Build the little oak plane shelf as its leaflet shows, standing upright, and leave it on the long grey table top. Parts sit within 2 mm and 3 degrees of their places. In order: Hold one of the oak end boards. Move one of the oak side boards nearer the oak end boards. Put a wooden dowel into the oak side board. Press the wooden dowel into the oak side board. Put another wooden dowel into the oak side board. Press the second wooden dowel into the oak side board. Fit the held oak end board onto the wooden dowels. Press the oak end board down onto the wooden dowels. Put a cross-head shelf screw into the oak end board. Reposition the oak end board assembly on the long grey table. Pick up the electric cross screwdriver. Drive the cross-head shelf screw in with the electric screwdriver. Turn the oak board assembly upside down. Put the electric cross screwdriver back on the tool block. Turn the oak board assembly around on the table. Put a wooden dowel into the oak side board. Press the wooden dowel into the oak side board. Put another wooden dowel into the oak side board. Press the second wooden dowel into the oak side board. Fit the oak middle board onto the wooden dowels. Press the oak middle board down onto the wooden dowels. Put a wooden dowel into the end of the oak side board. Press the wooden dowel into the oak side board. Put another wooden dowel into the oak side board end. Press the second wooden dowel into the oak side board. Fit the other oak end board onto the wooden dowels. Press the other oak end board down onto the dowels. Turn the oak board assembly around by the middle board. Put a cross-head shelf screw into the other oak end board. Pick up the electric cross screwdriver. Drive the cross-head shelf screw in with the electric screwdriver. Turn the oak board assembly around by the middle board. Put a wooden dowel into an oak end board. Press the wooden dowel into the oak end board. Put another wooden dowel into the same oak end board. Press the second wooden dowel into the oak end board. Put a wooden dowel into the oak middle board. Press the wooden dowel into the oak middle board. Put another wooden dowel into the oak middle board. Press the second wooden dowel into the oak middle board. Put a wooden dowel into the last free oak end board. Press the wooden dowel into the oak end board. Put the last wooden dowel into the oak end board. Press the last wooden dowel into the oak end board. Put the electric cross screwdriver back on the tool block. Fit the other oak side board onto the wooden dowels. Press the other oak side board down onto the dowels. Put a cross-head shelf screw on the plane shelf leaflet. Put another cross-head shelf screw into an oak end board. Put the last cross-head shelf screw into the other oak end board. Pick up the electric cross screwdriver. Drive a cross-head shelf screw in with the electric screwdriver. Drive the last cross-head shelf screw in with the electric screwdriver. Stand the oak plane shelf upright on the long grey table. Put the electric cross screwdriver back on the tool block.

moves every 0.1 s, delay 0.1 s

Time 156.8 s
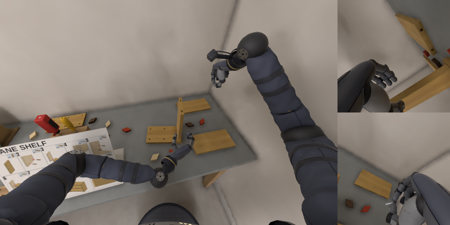C547 R552579366500600500492500600000t518535606i519555607m506544572r490540565l479539559e601579297 L516633331499500600400500499041t515481624i521425625m504425625r488424621l472422609e415609286 E500547

Le498518474
hold
hold
hold
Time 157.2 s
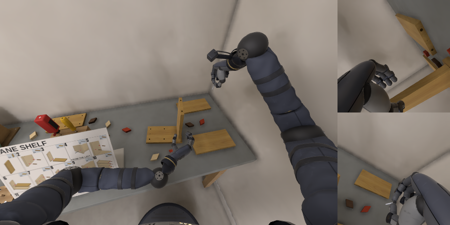C547 R552579366500600500492500600000t518535606i519555607m506544572r490540565l479539559e601579297 L516633331499500600400500499041t515481624i521425625m504425625r488424621l472422609e414616277 E500547

L498501515
L497501529
L497501534
L499500533
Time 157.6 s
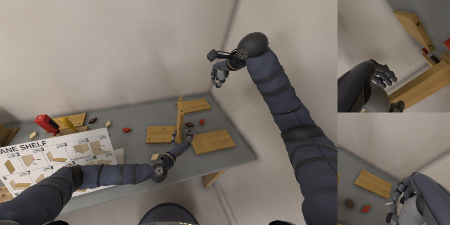C547 R552579366500600500492500600000t518535606i519555607m506544572r490540565l479539559e601579298 L515633338499500600400500499041t515481624i521425625m504425625r488424621l472422609e414615279 E500547

L500500532
L500499528
L500500516
hold
